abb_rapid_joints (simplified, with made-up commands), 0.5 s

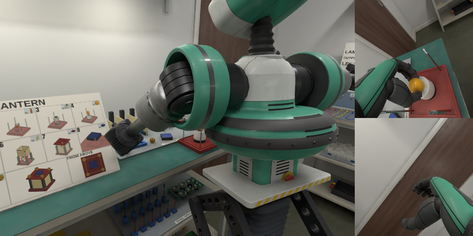R joints 68 95 -48 120 -133 35 -128, 567 -381 332, 64 -1 -77, 77 0 64, 71, tips 15 4 125, 21 90 125, 4 90 125, -12 90 122, -27 91 109. L joints 52 25 -55 121 46 -82 19, 404 -53 98, -1 -2 -100, -58 81 -1, 27, tips 15 -26 124, 25 -68 125, 5 -68 125, -10 -43 56, -22 -42 51. Torso joints 224. Base. Camera -358 428 416, 86 -41 -30, -42 -91 4
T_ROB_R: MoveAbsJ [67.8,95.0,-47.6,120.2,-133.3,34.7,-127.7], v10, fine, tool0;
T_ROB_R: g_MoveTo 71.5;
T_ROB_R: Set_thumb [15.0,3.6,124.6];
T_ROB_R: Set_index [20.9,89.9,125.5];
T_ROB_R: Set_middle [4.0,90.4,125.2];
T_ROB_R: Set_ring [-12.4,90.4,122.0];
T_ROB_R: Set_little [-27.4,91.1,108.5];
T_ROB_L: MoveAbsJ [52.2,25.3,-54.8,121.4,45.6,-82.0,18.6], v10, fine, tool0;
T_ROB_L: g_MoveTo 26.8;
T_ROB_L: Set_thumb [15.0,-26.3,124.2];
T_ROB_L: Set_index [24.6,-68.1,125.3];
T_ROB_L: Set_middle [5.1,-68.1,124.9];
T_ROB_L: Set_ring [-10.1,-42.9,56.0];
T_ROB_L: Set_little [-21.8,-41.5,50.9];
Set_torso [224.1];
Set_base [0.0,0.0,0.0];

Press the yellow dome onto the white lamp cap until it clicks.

T_ROB_R: MoveAbsJ [67.7,94.8,-47.6,119.9,-133.3,34.7,-127.9], v10, fine, tool0;
T_ROB_R: Set_thumb [15.5,4.6,124.3];
T_ROB_R: Set_index [20.9,90.1,125.5];
T_ROB_R: Set_middle [4.0,90.5,125.2];
T_ROB_R: Set_ring [-12.4,89.7,122.0];
T_ROB_R: Set_little [-27.7,92.8,108.3];
T_ROB_L: MoveAbsJ [51.0,25.8,-55.6,120.8,44.5,-80.4,18.0], v20, fine, tool0;
T_ROB_L: g_MoveTo 11.8;
T_ROB_L: Set_thumb [19.9,-62.0,109.2];
T_ROB_L: Set_index [20.5,-47.1,118.3];
T_ROB_L: Set_middle [5.1,-51.4,117.9];
T_ROB_L: Set_ring [-10.2,-43.2,55.8];
T_ROB_L: Set_little [-21.4,-41.1,50.7];
